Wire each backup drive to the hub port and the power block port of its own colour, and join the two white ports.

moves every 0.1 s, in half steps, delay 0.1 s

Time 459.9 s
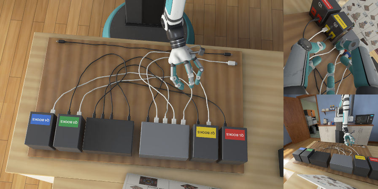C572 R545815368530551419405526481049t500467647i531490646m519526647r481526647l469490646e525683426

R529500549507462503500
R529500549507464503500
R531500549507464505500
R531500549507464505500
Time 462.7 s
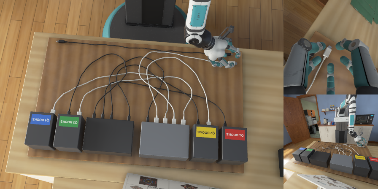C572 R595836403571569491467522408050t500467647i531490646m519526647r481526647l469490646e542693427

R510532500500498498500
R504522501
R500512500500500500500
hold
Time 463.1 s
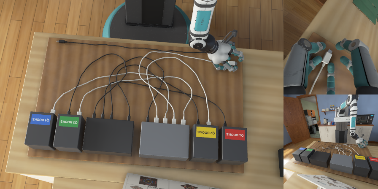C572 R598842402572569491467523408048t500467647i531490646m519526647r483525645l471489645e545700426

Rr496503502l495501502
Rr495503502
Rt500502500i499501500m499498500r497501502l497502502
R500510502t500506500i496502500m497496500r500498501l501503501
R500514502t500509500i492503500m495493500r502495501l504504501
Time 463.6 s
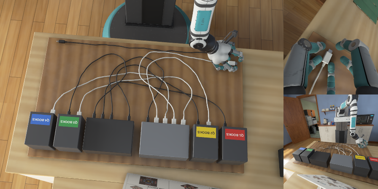C572 R598842402571570491467522408047t500468647i531490646m519526647r484524645l472489645e545700426

R500514502t500510500i490503500m494491500r503493501l506504501
R500514502t500506500i489503500m493491500r503492501l507505501
R500514502t500505500i495501500m497495500r495501501l495501501
Rt500504500i495502500m497496500r493503501
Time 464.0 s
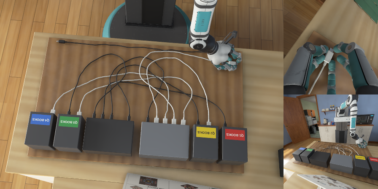C572 R598843402571570491467522408030t500477647i523493647m514519647r490520646l480490646e545701426

Rt500503498i497501498m498497497r497495499l500505499
Rt500505497i493503496m495493495r501491498l505507498
Rt500507496i489503493m493491493r504487495l510508496
Rt500506497
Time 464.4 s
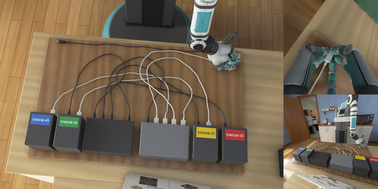C572 R598844402571570491467522408019t500483645i516495645m509513645r493518645l484490644e545701426

R500506502i495502497l506508496
Rt500499500i501501500m500501500r497492497l502507498
Rt500496502i506499503m504505503r494497500l496505501
Rt500496502i506499503
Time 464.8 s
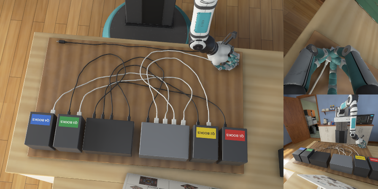C572 R598845402571570491467522408012t500486643i510496642m506508641r496517644l487490644e545702426

Rm502504502r495496500l497505500
Rt500503498i497501498m498498498r498491497l503507497
Rt500506496i492503495m495493495r500488495l506508495
Rt500505497m495494496
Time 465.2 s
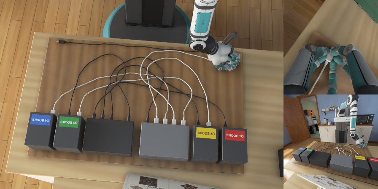C572 R599844402571569491467522408017t500483645i515495644m509512643r495518644l486489644e545702426

Rl505508497
Rt500496502i506499503m502504503r494497501l496505502
hold
Ri505499503
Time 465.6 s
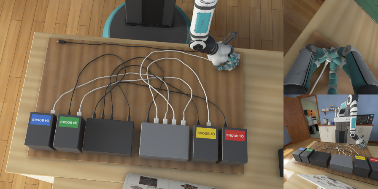C572 R599845402571569491467522408013t500485643i511496642m507509642r496517644l487489644e545702426

Rt500502499i497501499m498498499r498492498l502507498
Rt500506497i492502495m495494495r500488495l506508495
hold
Ri495502497m497496497
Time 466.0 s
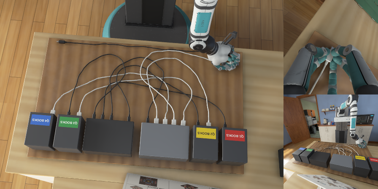C572 R599845402571570491467522408014t500485644i512496643m507510643r496518644l487490644e545702426

Rt500499501i502500501m500501501r497492498l501506499
Rt500496503i506499504m503505504r494496501l496505502
Rt500496502m503505503
Rt500498501i504500502m502503502r494495500l497505501
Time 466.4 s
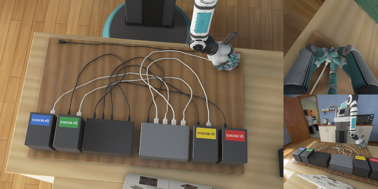C572 R599845402571569491467522408014t500485644i512495642m507509643r496518645l487490644e545702426

Rt500503498i496502498m498497498r498491497l503507498
Rt500506496i492503495m495493495r500488494l506508495
hold
Rt500503498m497496497
